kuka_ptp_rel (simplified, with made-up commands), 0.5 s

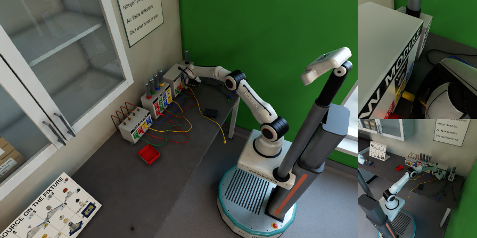R joints 21 56 58 -39 51 79, 828 -335 866, 33 20 -92, 0 -98 -21, 0, tips 24 54 154, 27 75 156, 9 61 101, -14 57 90, -30 56 81. Torso joints 507. Base. Camera 70 903 2049, 39 -55 -73, -86 -51 -7

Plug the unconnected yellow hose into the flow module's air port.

PTP_REL {A1 -1.15, A2 3.22, A3 -6.17, A4 -0.57, A5 3.63, A6 -1.14}
GRIP(0.3)
SET_thumb({thumb_x 2.3, thumb_y 11.7, thumb_z -9.0})
SET_index({index_x 2.5, index_y -11.0, index_z -10.0})
SET_middle({middle_x 0.2, middle_y 0.1, middle_z -6.8})
SET_ring({ring_x 0.3, ring_y 1.4, ring_z -6.4})
SET_little({little_x -0.5, little_y 1.8, little_z -4.9})
SET_base({forward -0.6, left -0.1, turn_left -0.09})
